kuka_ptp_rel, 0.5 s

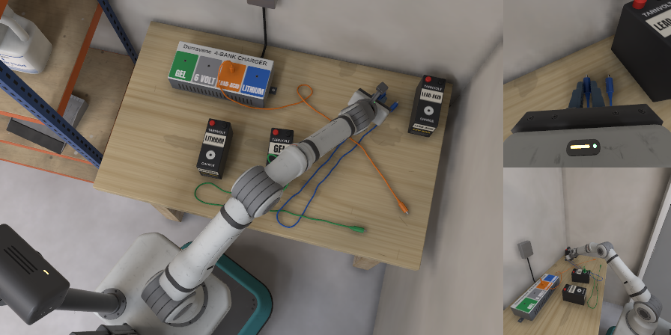R joints 10 50 69 23 16 151, 883 -128 27, 73 -3 -69, -3 -100 1, 14. Torso joints 369. Base. Camera 188 -281 1538, 19 21 -96, 61 -79 -6

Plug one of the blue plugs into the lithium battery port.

PTP_REL {A1 -3.12, A2 -13.43, A3 12.30, A4 -15.50, A5 1.07, A6 -11.16}
GRIP(0.5)
